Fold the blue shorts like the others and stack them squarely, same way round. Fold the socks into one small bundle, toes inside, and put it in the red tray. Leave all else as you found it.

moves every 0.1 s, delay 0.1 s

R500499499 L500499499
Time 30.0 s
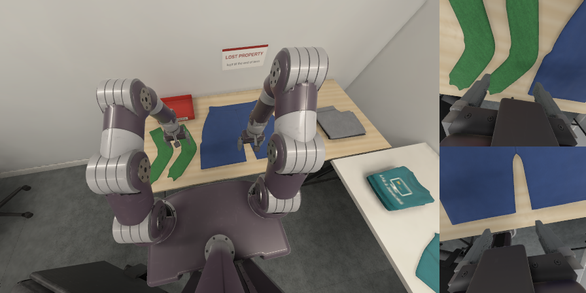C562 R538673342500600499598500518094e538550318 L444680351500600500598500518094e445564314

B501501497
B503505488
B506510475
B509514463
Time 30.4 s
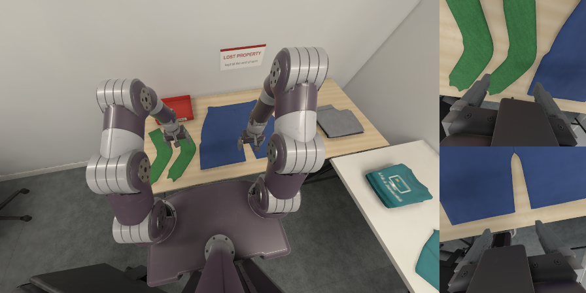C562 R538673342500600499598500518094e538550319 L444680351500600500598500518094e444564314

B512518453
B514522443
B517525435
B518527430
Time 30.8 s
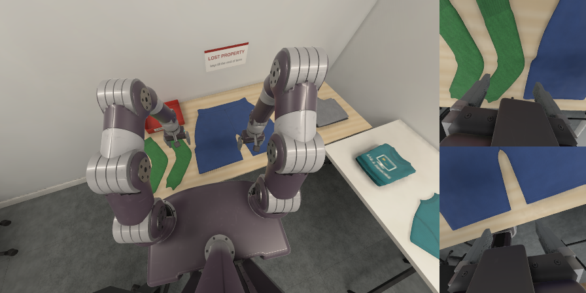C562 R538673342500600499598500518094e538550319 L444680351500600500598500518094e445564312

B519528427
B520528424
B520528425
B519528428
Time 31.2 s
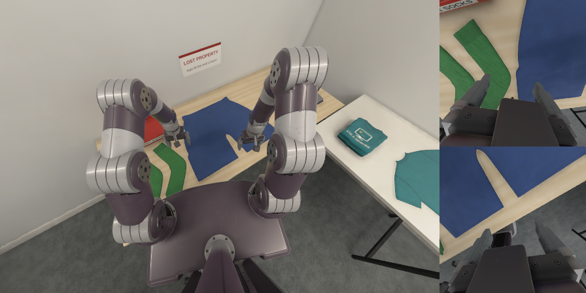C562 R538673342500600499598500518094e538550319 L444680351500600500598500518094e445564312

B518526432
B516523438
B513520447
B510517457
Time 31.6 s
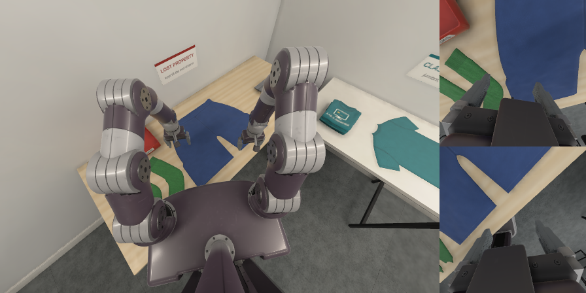C562 R538673342500600499598500518094e539550319 L445680351500600500598500518094e446564312

B508512468
B505507480
B502503492
hold
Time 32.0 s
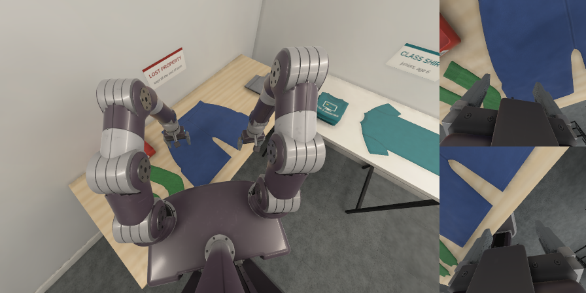C562 R538673341500600499598500518094e539550318 L445680351500600500598500518094e446564313

hold
hold
hold
R490503500500498500500 L496502504501498500500
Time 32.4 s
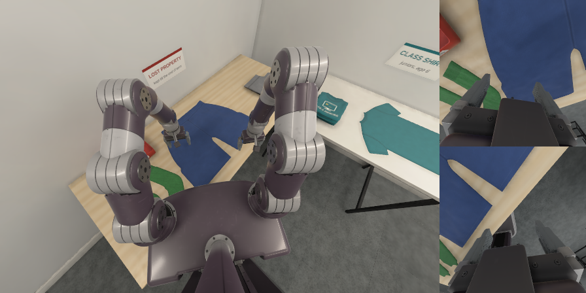C562 R538673342500600499598500518094e538550319 L444680351500600500598500518094e445564314

R480507500500495500496 L493504508502496501497
R474509499500494500500 L490504510502495501500
R471510498500494500494 L489505511502494501497
R469511498501493500500 L489506512502493501500
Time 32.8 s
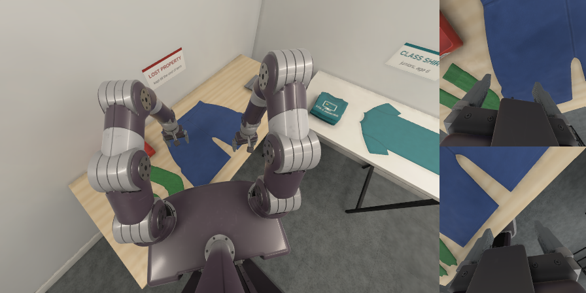C562 R529677342501600499597500524086e533552321 L441682355499600502597501524088e444566315

R467512497501492501497 L488506514503493502500
R465513495500491501500 L487507515503493502500
R464514493500491501497 L486508516503492502495
R463513491501491501500 L486508517503492502500
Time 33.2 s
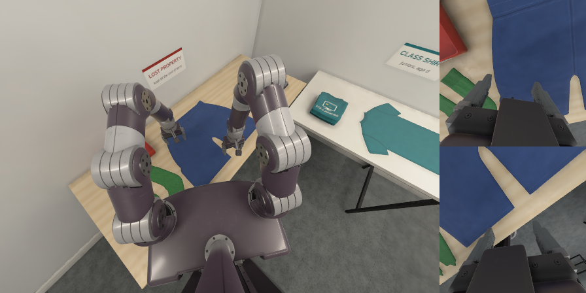C562 R515683341501600499593500536080e522557323 L436685361496600505594502535083e442570318

R464513488500490501496 L486508517504492502497
R466514484500490501500 L485508517504491502500
R469514480500490501497 L484508517504491502497
R472513477500490501500 L484508518504491502500
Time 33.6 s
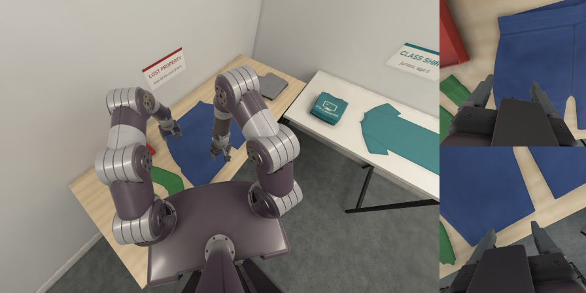C562 R500689335500600500587500549073e510563322 L429690369493599509588502547077e439576322

R474513473500491500500 L485508518504491502497
R475512472500491500500 L485509517503491502500
R475511471501492501497 L486508517503491502500
R476511471500493501500 L486507517504492502500
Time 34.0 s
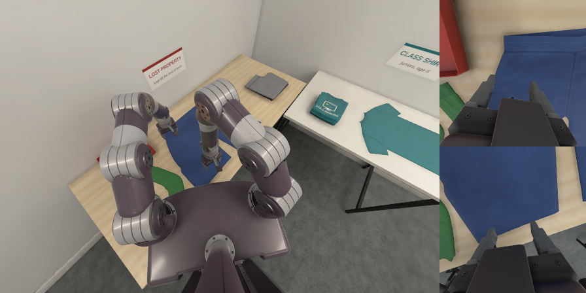C562 R489695324501600500579500561070e498568317 L422694377489599512581502559074e436583325

R477510472500493500500 L487507516504492502495
R478509473500493500500e482510476 L487507515503493502500e498510504
R479508473501493500497 L488506514503493502500
R480507475501494500500 L489506513502493502500
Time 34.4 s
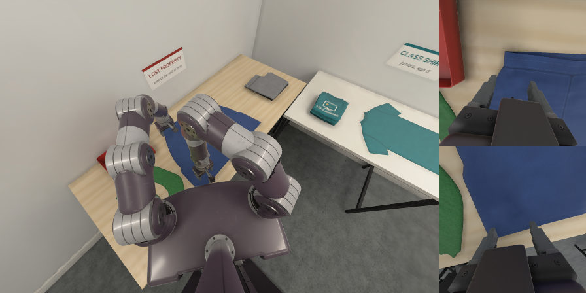C562 R479699312500600500572500569067e488572308 L416697385485598515573501568069e434590328

R481506477500495500500 L490505512502494501497
R484505479500495500500 L492505510503495501500
R487504481500496501500 L493503509503496502500
R493502488 L496501505
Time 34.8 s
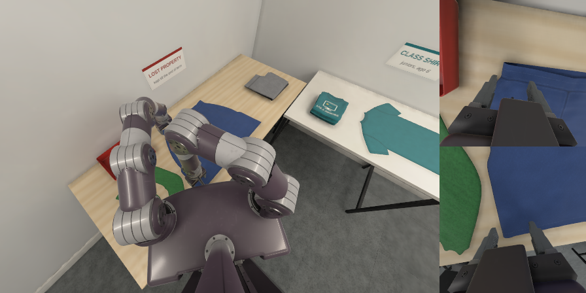C562 R471702303500600500567500575067e481575299 L412699390482597517567500574066e433596330

R498500496500499500500
L502499499500500500500
hold
L501499499
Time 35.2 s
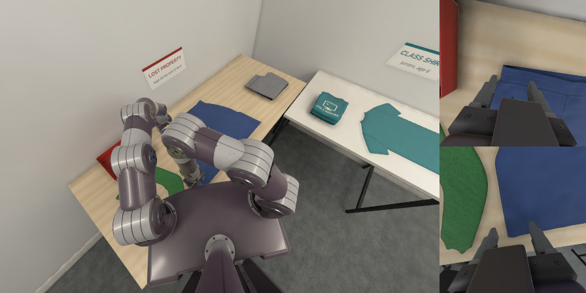C562 R470702301500600500566500575067e480576297 L411700391481597517566500575066e432598330

hold
hold
hold
R502499499 L502498499
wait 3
R502502500 L500502499
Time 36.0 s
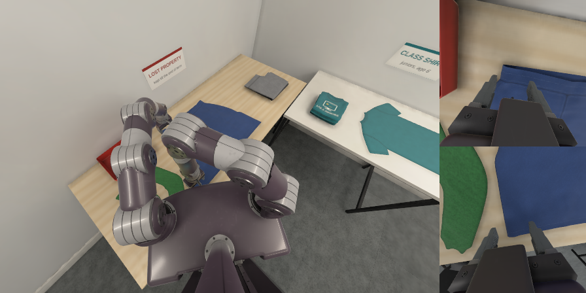C562 R470702301500600500566500575067e480576297 L411700391481597517566500575066e433598330

R504505500 L499505500
R505506500 L499508500
R505507501 L499508500
R504508501 L499509499
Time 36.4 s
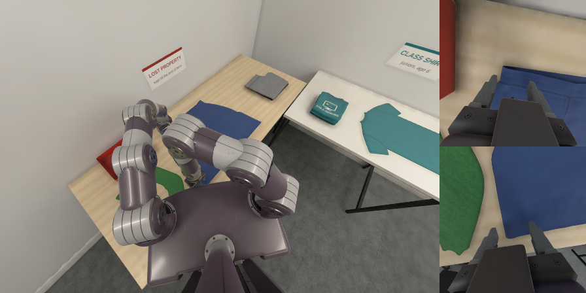C562 R471704302500600500566500575067e479577297 L411703391481597517566500575066e432600330

R504509500 L499509500
R503508499 L500509500
R502507499 L500508499
R501507499 L501507499
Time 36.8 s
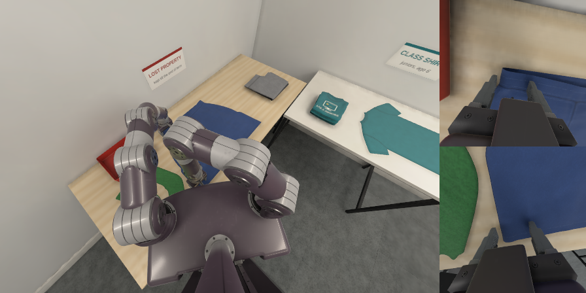C562 R472708302500600500566500575067e478581299 L410707391481597517566500575066e432605331

R501506500 L501506499
R501504500 L501504500
R501503499 L501503499
R500502499 L501501499
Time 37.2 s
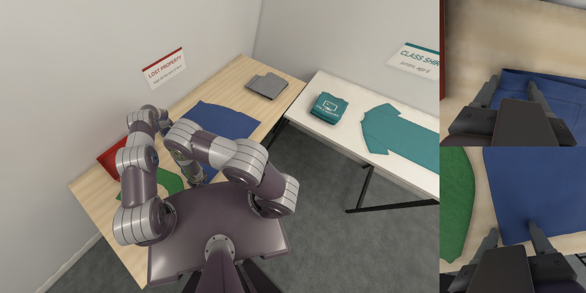C562 R472711302500600500566500575067e477584299 L410710391481597517566500575066e432607331

hold
R501499500
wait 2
R501501500
R501502500500500500496 L501500499500500500497
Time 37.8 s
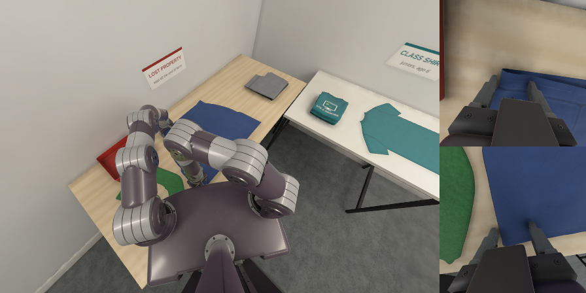C562 R472711302500600500566500575067e477584299 L410710392481597517566499575066e432608331

hold
hold
hold
hold
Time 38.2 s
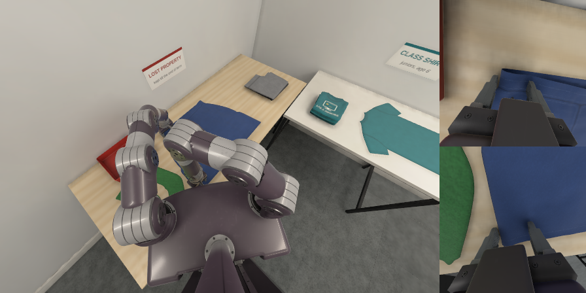C562 R472712302501600500566500575063e477585300 L410710392481597518566499575063e431608331

hold
R501501499500500501495 L501500499499500501496
hold
R501501500
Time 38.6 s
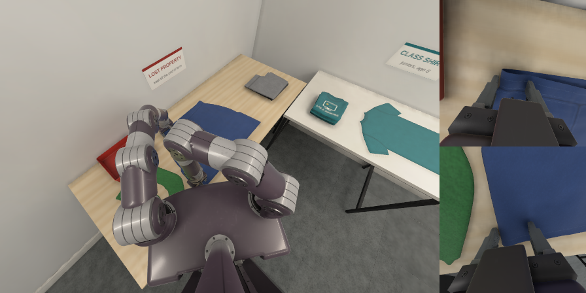C562 R472712302500600500566500575060e477585299 L410710392481597517566500575059e432608331

R501501500500500500500
hold
hold
hold
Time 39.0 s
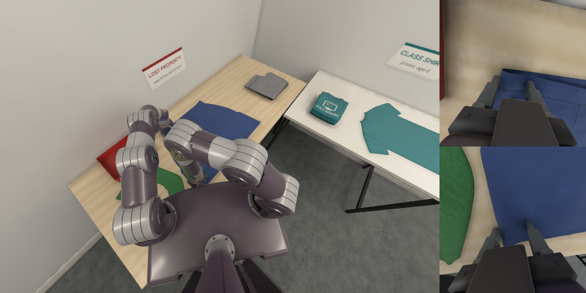C562 R472712302500600500566500575059e477585300 L410710392481597517566500575059e432608331

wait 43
R501501500500500500495 L501500499500500500494
R502501500 L501500500
R502501501500500501490 L502500500500500500490
R503501501 L502500501
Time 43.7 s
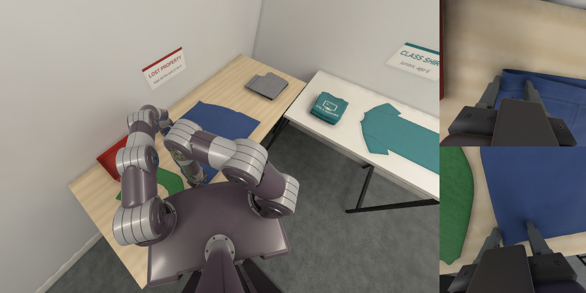C562 R472712303500600500566500575058e477585300 L410710392481597518566499575048e432608331

R504501502500500500490 L503500501500500501495
R504501502 L503500502
R504501502500500500490 L503500502499500500495
R505501503500500500490 L504500502
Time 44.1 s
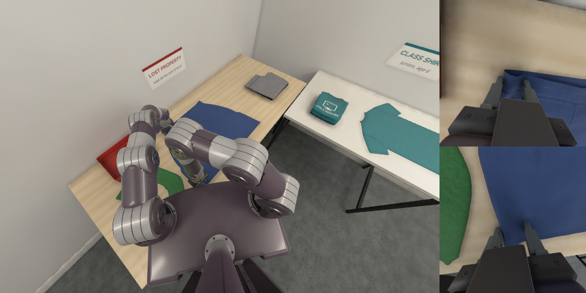C562 R473712303500600500566500575041e478585301 L411710393481597518566500575038e432608331

R505501503500500500490 L504500503500500500494
R505501503 L504500503
R505501503 L504500503
hold
